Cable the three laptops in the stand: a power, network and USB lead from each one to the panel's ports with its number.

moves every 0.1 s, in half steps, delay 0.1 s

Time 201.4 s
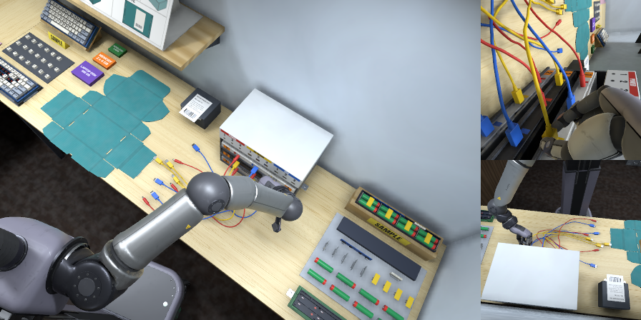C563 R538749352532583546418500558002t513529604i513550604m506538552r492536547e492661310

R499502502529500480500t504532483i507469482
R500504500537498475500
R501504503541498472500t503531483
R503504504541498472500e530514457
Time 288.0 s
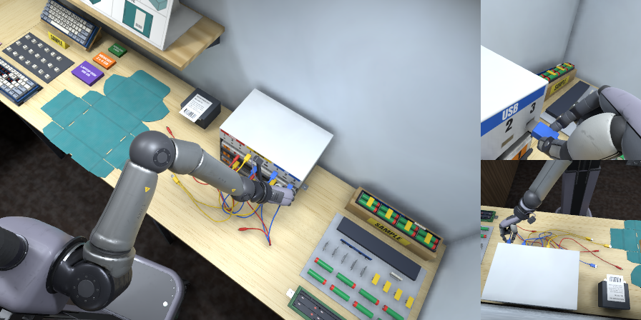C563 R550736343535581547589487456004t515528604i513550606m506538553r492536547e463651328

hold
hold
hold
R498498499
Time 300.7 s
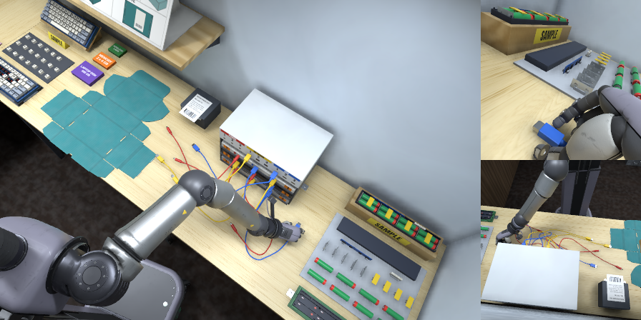C563 R564779326534586539587488451016t514519604i513559605m506536557r492535551e483687323

R498494499t498498500r500500503
R498488499i500499500r500500502
R498480499t498499500
R498470499t500503500m499500501
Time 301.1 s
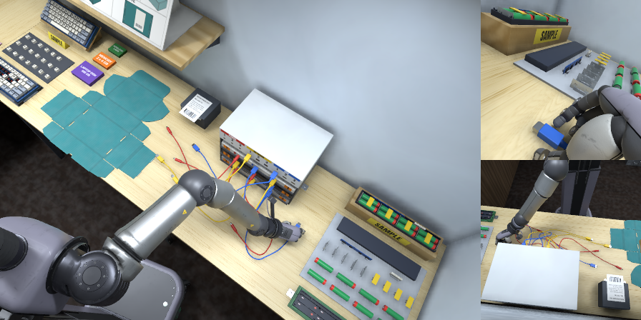C563 R564779326534586539587488451019t512516604i513559605m506536561r492534555e483686323

R498464499
R498462499
R498468499
hold
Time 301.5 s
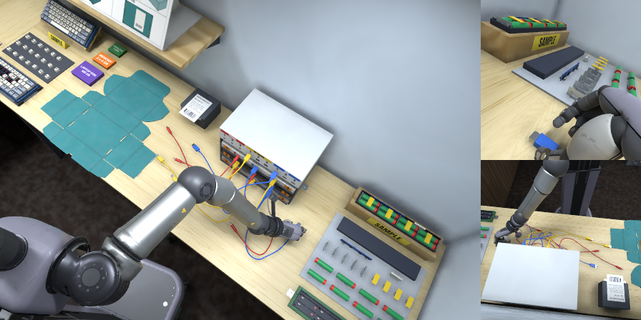C563 R564774326534585539587488451016t512519604i513559605m505536562r492534555e483681324

hold
R497496501
hold
hold
hold
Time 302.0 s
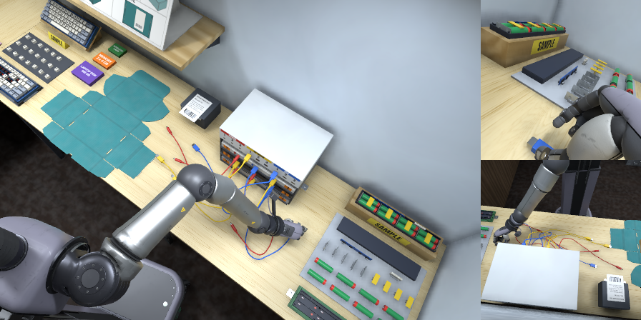C563 R564771326534586539587488451016t512519604i513559605m505536562r492534555e483679324

R490490492508504498500
R482484483519508499500
R474492477529510498500
R472504473536512497500
R474516477534510496500
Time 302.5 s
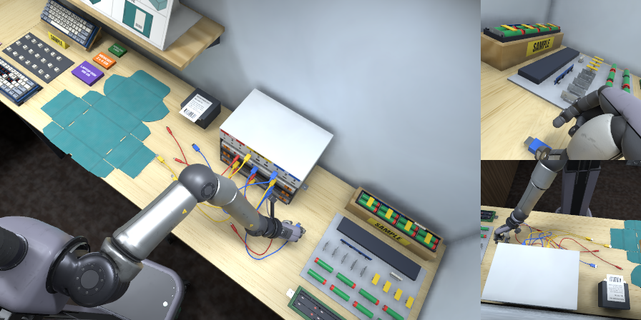C563 R562770324536582545585491448016t512519604i513559605m505536562r492534555e485675321

R478518481530508496500
R485514490520506497500
hold
hold
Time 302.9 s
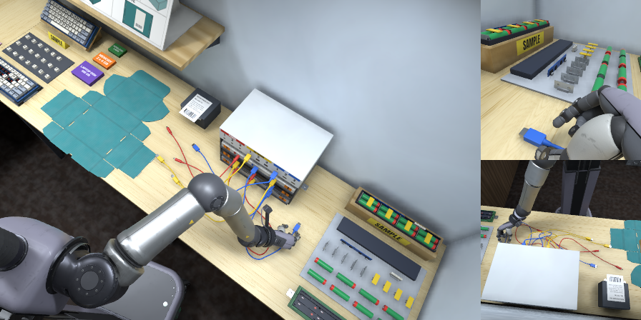C563 R558772321541572556582499442016t512519604i513559605m505536562r492534555e490676316

hold
hold
R513506505500502500500
R525514512
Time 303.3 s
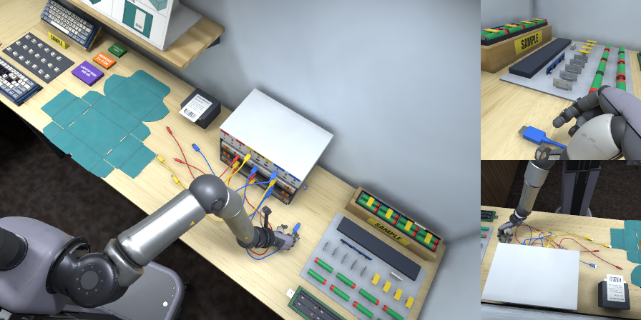C563 R558773321541571557581500442016t512519604i513559605m505536562r492534555e491676316

R527520513500504500500e497534505
R522520510
R512518507
R505518503
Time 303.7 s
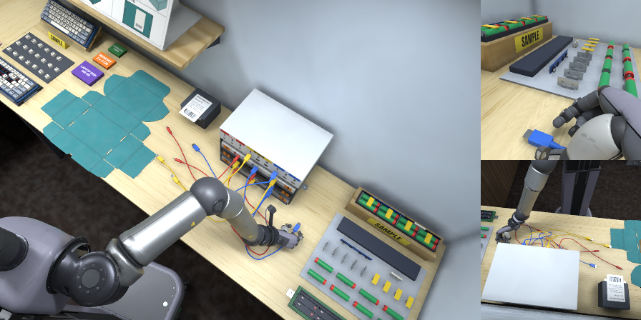C563 R563776323542571556580500440016t512519604i513559605m505536562r492534555e491681316

R502518501
R500518500
hold
hold
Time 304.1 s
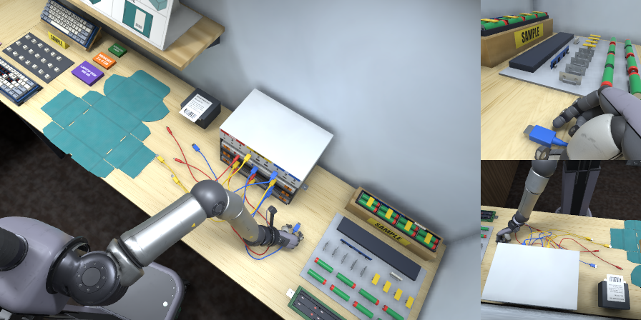C563 R563780323542571556580500440016t512519604i513559605m505536562r492534555e491685316

hold
Rt500500501
Ri500499500
Rt500506499i501493499m500500499r500500499
Rt501514496i502485496m500500497r500500497
Rt501522493i503479493
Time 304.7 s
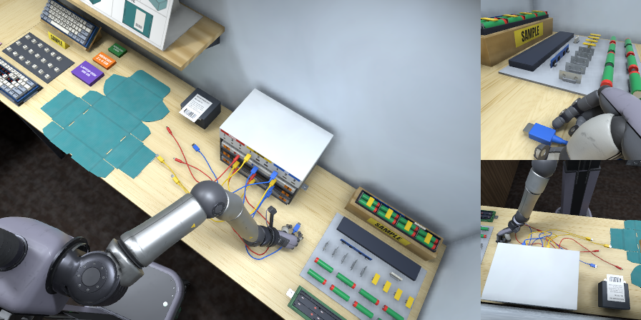C563 R563780323542571556580500440012t514522604i513556605m505536562r492534555e491685316

Ri502483494m500500497
Rt500509498i501491498m501500497r500500498
Rt500504499i500496499r500500498
Rm500500498
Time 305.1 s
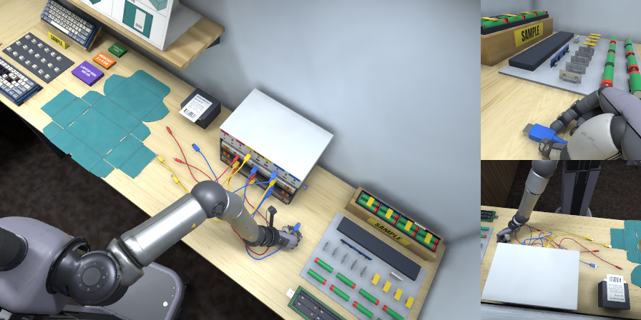C563 R563780323542571556580500440004t513527603i514551604m505536558r492534552e491685316

Rt500502499i500498499m499500500r500500499
Rt500501500i500500499m499500501r500500501
R499498502t500499500i500501500
R500500504t500499500i500501500m500500501
Rr500500501
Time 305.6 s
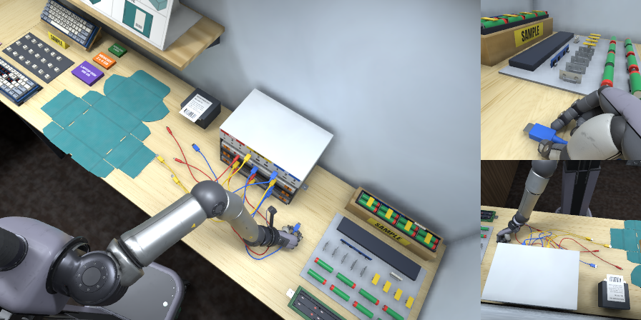C563 R563780323542571556580500440006t513526603i514552604m505536558r492534551e491685316

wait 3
Rt499497500i500501500
Ri500502500
Rt499496500
Ri500501500
hold
Rt499497501
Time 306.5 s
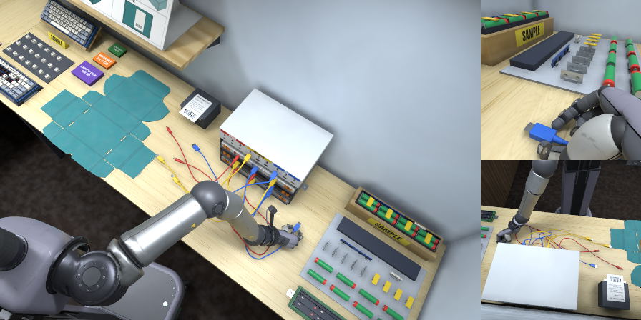C563 R563780324542571556580500440010t514523603i514555604m505536558r492534552e491686316

hold
R499498502
R501500503
hold
R501500503t499499500
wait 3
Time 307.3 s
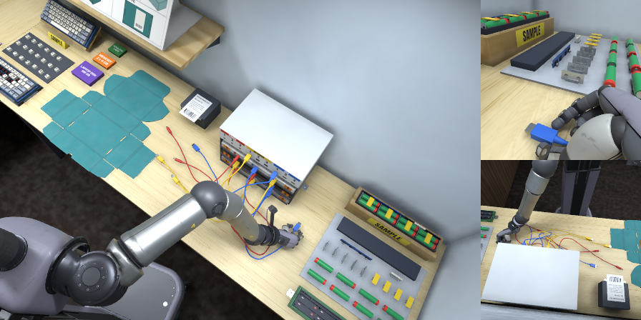C563 R564780324542571556580500440011t514522603i514555604m505536558r492534552e491686316

Rt498499501i499502501m500500504r500500503
Rt499502501i499500501
Ri499499501
Rt499503501i499497501
Rt499504500i500496500
Rt499504500i500495500
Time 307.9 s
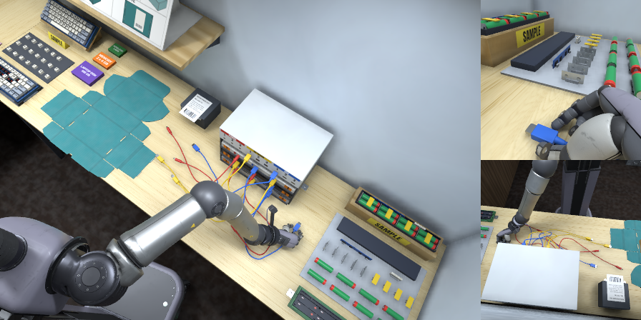C563 R564780324542571556580500440009t514523604i513555605m505536562r492534555e491686316

Rt499505500i500494500
Ri500494500
Rt499503499i500495498
Rt500511496i502487495m500500498r500500499
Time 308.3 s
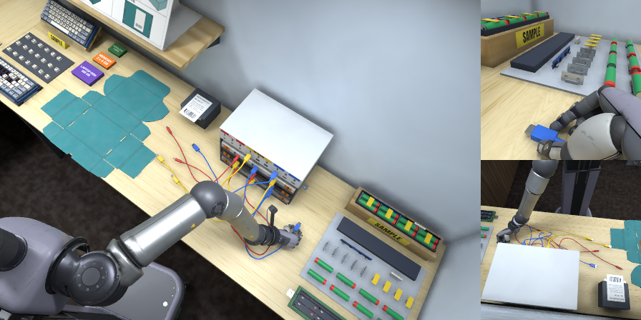C563 R564780324542571556580500440005t513526605i513552606m505536562r492534555e491686316

Rt502520492i504480491m500500497r500500497
Rt502523491i504479490
Ri504479490m500500497
Ri502478490m500500497r500500498
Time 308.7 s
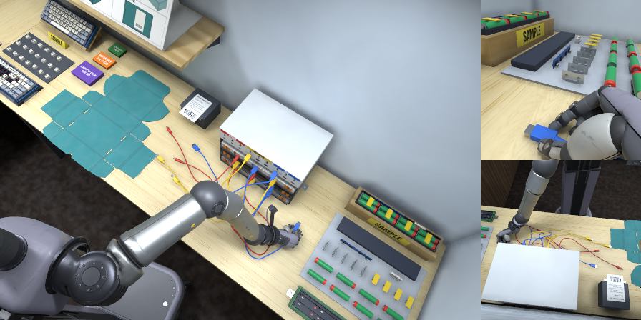C563 R564780324542571556580500440004t514527604i515550605m505536560r492534553e490686316

Rr500500498
R498496499
R498488499i503479490m500500497r500500498
R498474499t501520492i502480491r500500498
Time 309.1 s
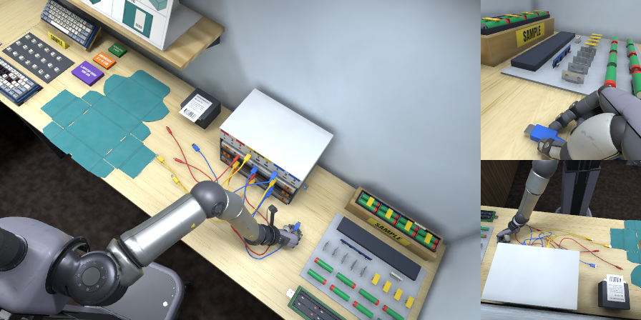C563 R564780324542571556580500440003t514527604i514550605m505536557r492534551e491686316

R497460501t501514495i501486495
R488442509t501510497i499490497m500501498r500501498
R477426517t503510497i499490496
R463408525
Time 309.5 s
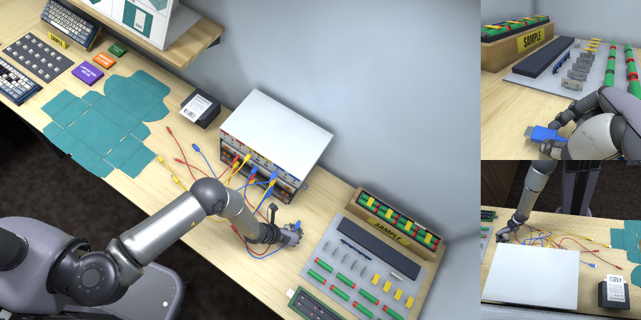C563 R563775324542571556580500440004t512527604i514551606m505537554r492534549e490680317

R454394529i502489496r500501499
R448384533500498500500i501489496e444390519
R445382534t501513496i502486495e434392516
R445382534500498500500t501516495i502484494r500501500e427398512
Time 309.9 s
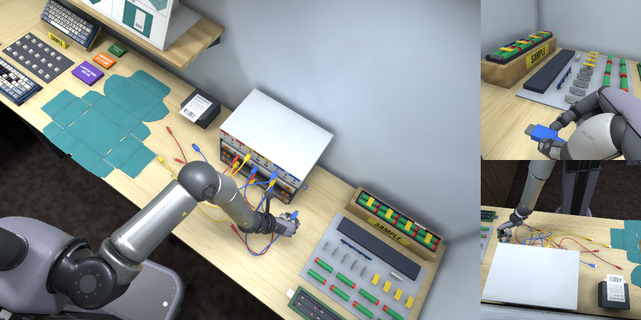C563 R557759329542571556580500440004t514527604i513551605m505537553r492535547e484664320

R449388534500498500500t501518494i503482493e423406508
R457402533t502520493i504480492
R467420530500498500500t502519493
R479448521t501512496i502487495m500501499r500500499
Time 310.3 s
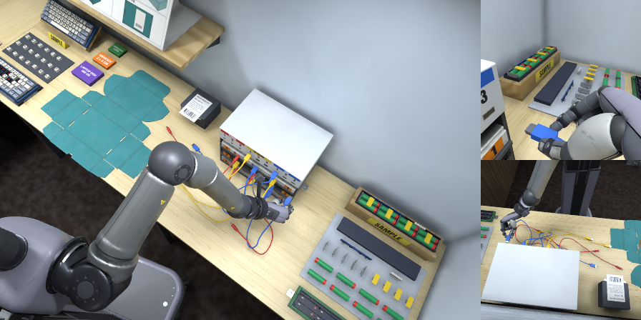C563 R548740335541571557581500441004t514528604i513551605m505537553r492536547e472648321

R491472511t501509497i502490496
hold
hold
Ri502490497
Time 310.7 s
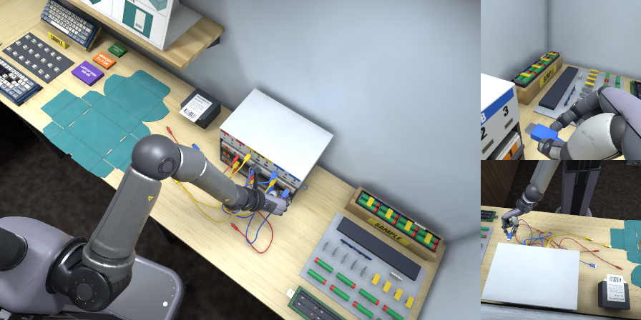C563 R546734338540571557581500442005t514527604i513551605m505538552r492536546e467643321

hold
R498500504
R505504512500498500500
R510508519
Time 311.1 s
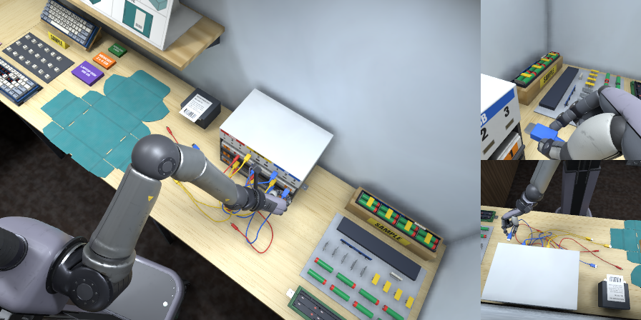C563 R546734338540571557581500442005t514527604i514551605m505538552r492536546e467643322

R512508520502498501500
R509504516
R508502514
R506498510
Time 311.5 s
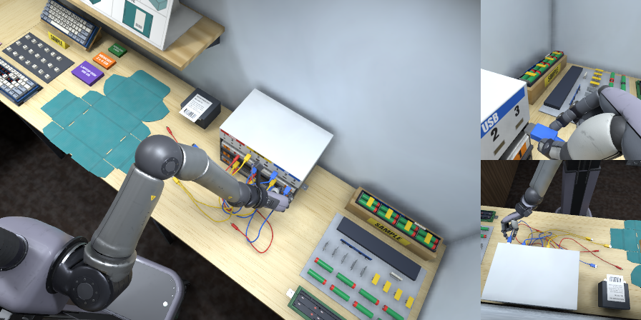C563 R548735341539571558582501443005t514527604i514551605m505538552r492536546e468645322

R503498506
hold
hold
hold
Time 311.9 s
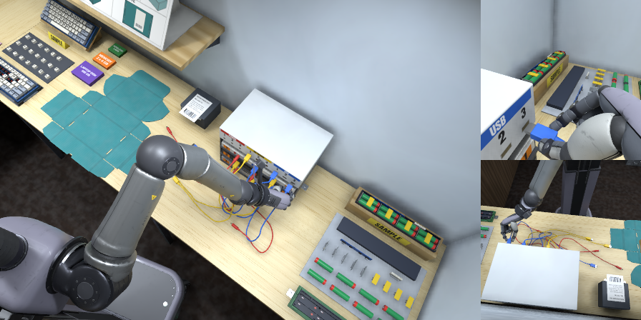C563 R549735343539571558582501443005t514527604i514551605m505538552r492536546e468646323

R498498499
R500500500
hold
R502498501
R501498503
R503498504
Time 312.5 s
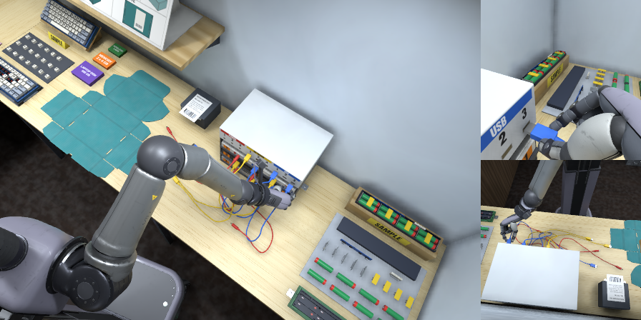C563 R550735343539571558582501443005t514527604i514551605m505538552r492536546e468647323

R502498505
R502498505
R502496505500500500500
R503498506t502512496i501487496
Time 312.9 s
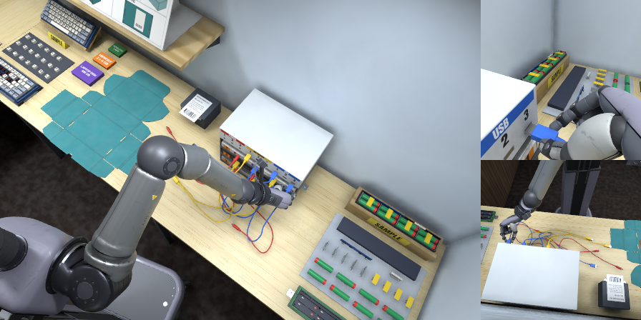C563 R550735343539571558582501443005t513527604i514551605m505538552r492536546e468647323

Rt503515495i502485494
Rt503517494i502483493
Rt504518493i504481492
Rt504521492i504479491
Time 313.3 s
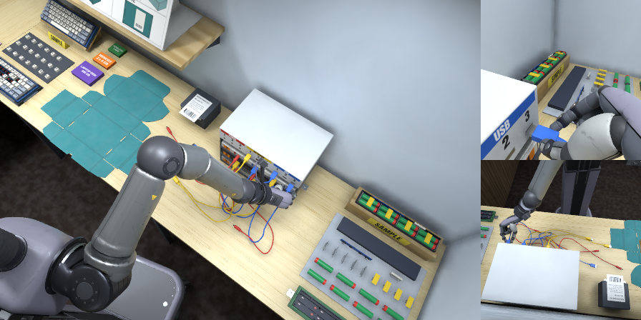C563 R551735343539571558582501443004t513527604i513550605m505538552r492536546e468647324

Rt504522491i503478490
Rt503520492
Rt504517494i500481492
Rt505519493i503479491
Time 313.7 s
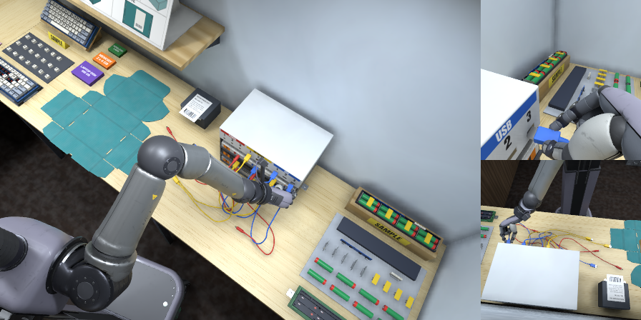C563 R551735344539571558582501443003t510528604i514550605m505538552r492536546e468648324

Rt505521492i504478490
hold
Rt506521492
Rt506513496i502485494
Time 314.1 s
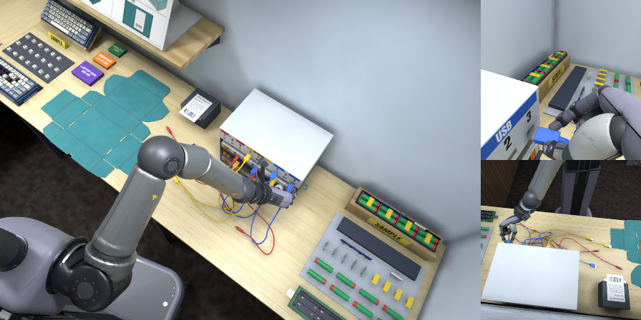C563 R551735344539571558582501443003t509528604i514550605m505538552r492536546e468648324

R497498501t505507498i500491497
Rt505508498
R497498501i500490497
Rt504507499i501492498
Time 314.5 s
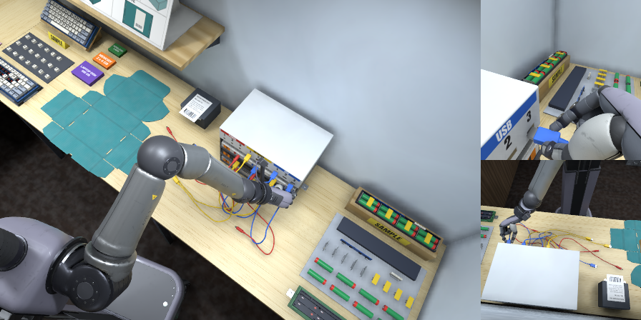C563 R551735344539571558582501443005t510527604i513550605m505538552r492536546e468648324

Rt504509498
Ri501491497
Rt503511497i502490497
Ri502489496
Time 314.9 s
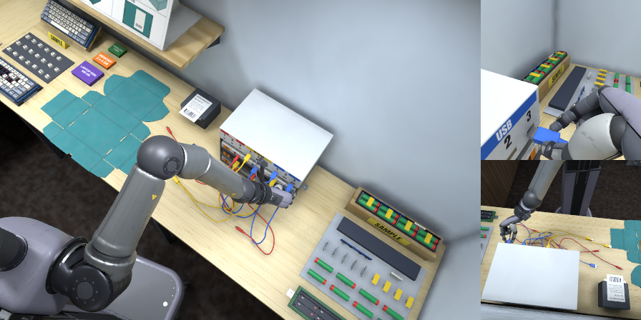C563 R551735344539571558582501443005t510527604i513550606m505538552r492536546e468647324

hold
hold
R500498500502502501500t503509497i501492497
R500498500501504503500t503506498i501495498m500499501r500500501
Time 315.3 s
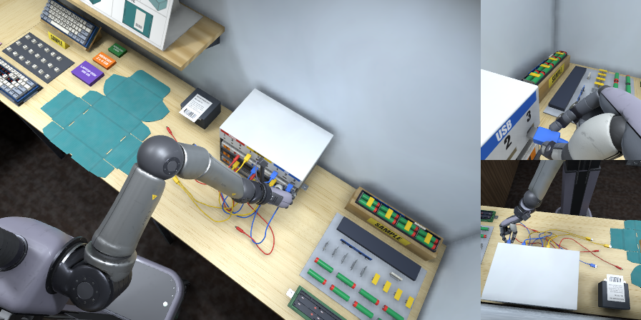C563 R551735344539571558582501443005t510527604i514550605m505538552r492536546e468647324

R500498500503508504500m500499502r500499502
R500500500503508504500m500499503
R498498499503508504500t502506499r500499502
R500498500503508504500
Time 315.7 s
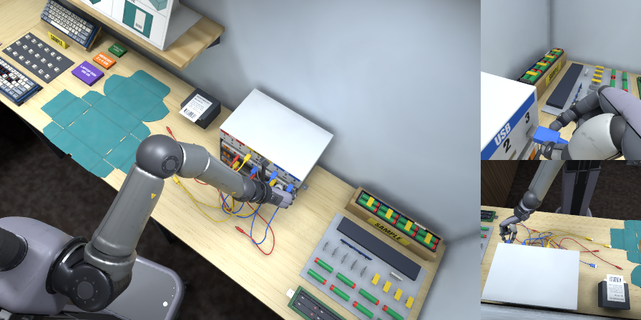C563 R551735344540571558580504440005t510527604i514551605m505537554r492536548e467648324

hold
hold
hold
hold
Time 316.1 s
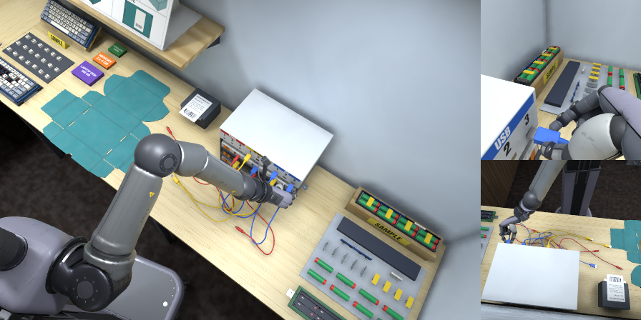C563 R551735344541571557578506438005t510526604i514551605m505537555r492535549e466648325

R498498499503500504500t503508498i501492498
R498498499503500506500t503509498m500500499r500501499
R498498499507500508500
R500496500507502508500
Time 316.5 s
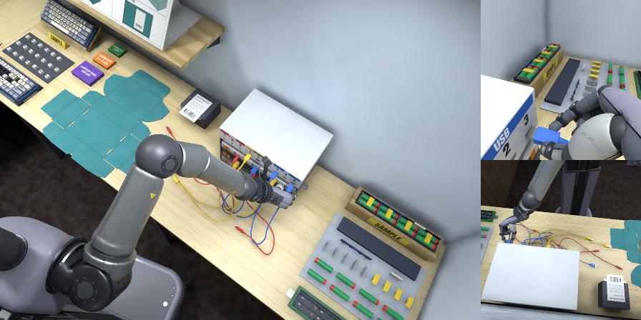C563 R551735344539571558578507438005t510527604i514550605m505537555r492535549e467648324

hold
R499496502i500491497m500501499r500500499
R498498504500502500500
R500498504498504499500
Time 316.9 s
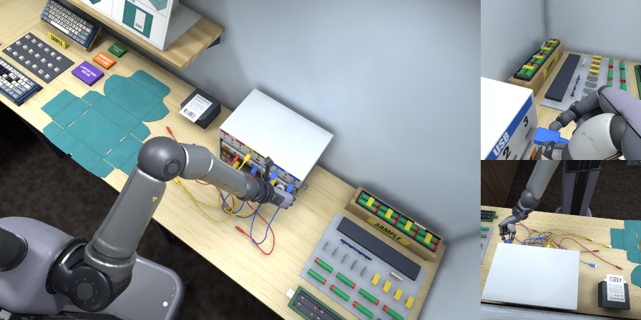C563 R551735344537571560577512437005t510527604i513551605m505538554r492536548e469646322

Rt503509497
R500500504499504497500t503511496i502489496
Rt503513496i502487495
Rt504515496i503485495
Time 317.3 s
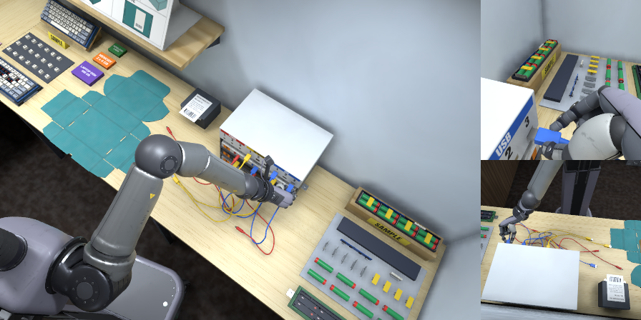C563 R551735344539571558576511436005t509527604i513550605m505538553r492536547e467647324

Rt505516495i503484494
Rt505518494i503482493
hold
hold
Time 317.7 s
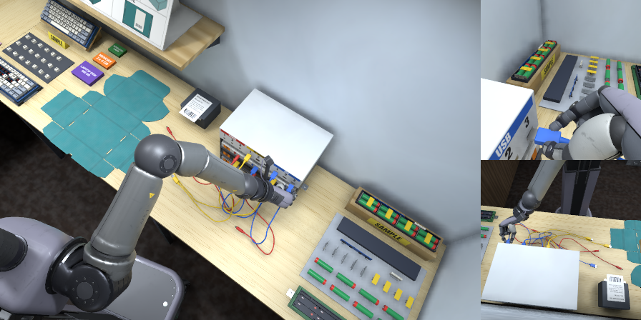C563 R551735344540571558575511435004t509528604i514550605m505538553r492536547e466648325

hold
R498498504t506522491i504477489
R497498505t507524490
Ri504476488
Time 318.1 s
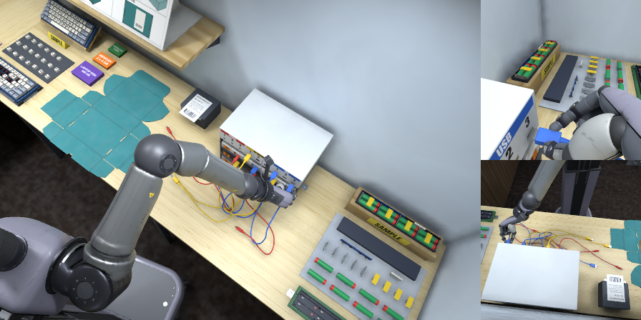C563 R551735344540571558575511435003t509528604i514550605m505538553r492536547e466648325

R498498508499500502500
hold
R497498510500502500500
R497498510500502500500
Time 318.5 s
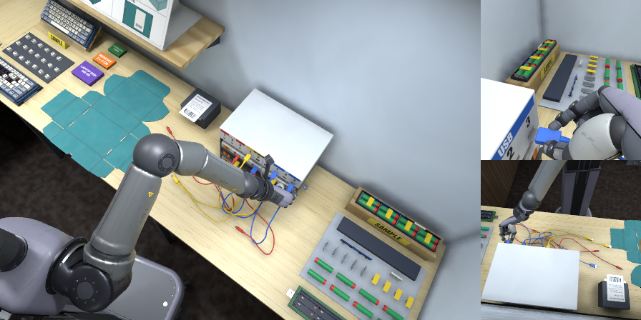C563 R551735344539572558575511435003t509529603i515550605m505538553r492536547e466648325

hold
R500500509
R500500509500500500500
hold
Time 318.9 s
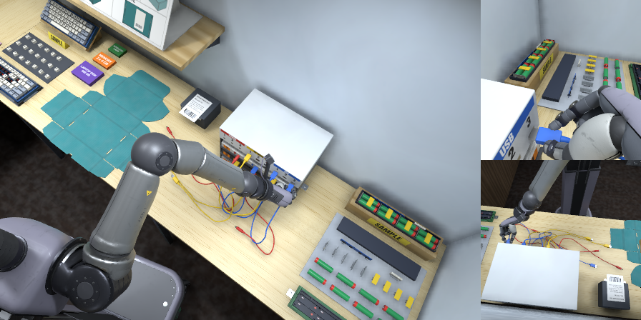C563 R551735344540572557574512434003t509529603i515550605m505538553r492536547e464649326

hold
hold
R500500504512500495500t509527487i505471484
R500502504525502488500t509528486i505470483
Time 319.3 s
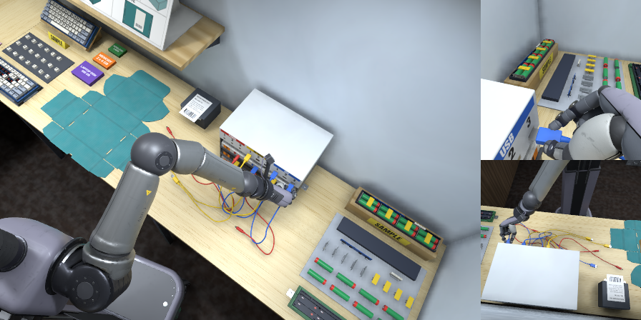C563 R551735344540572557574512433003t508529603i515550605m505538553r492536547e464649327

R500504504536502485500
R500504504537502482500
R499504506535502478500t510528486
R498502508529504473500t509529486i507469483
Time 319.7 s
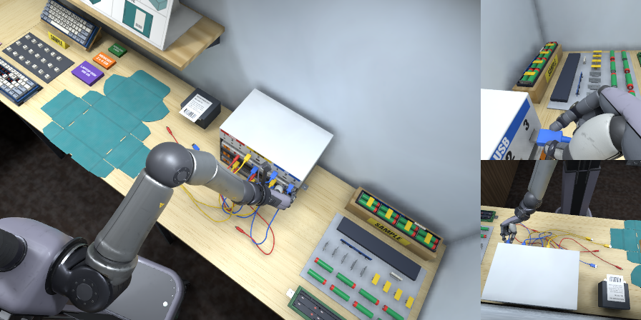C563 R551735344546559567574517435002t507529603i513550605m505538553r492536547e473646320

R499500511522504480500
R499498513514504492500
R499498513509504500500
R501496514
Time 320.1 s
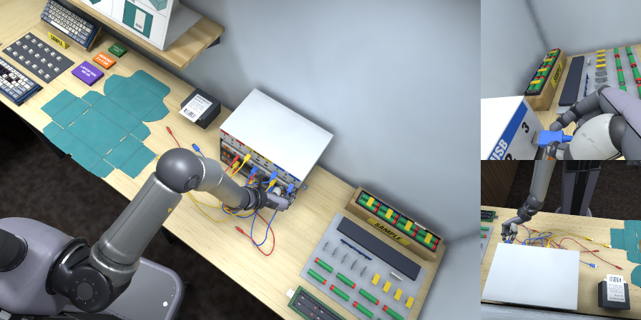C563 R552736344553544572574518435002t505530603i513550605m505538553r492536547e478649318

R501496514
R501496514503500499500
hold
hold
R499496511499498497500
